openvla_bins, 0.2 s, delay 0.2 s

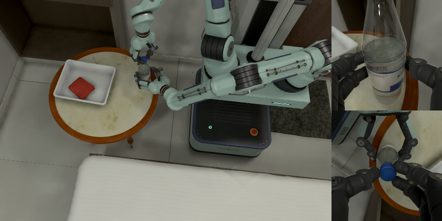R -105 -257 1392, -4 43 90, -86 45 -25, 20, tips 0 -22 176, 15 20 177, -15 20 178. L -109 -197 1508, -58 -54 61, 80 -53 29, 55, tips 0 37 176, 15 -39 178, -15 -41 177. Camera 1892, 4 -43 -90

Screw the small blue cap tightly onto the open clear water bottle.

128 128 128 125 161 197 8 128 128 128 128 128 128 128 128 128 128 128 128 128 128 128 68 128 128 128 128 128 128 128 128 128
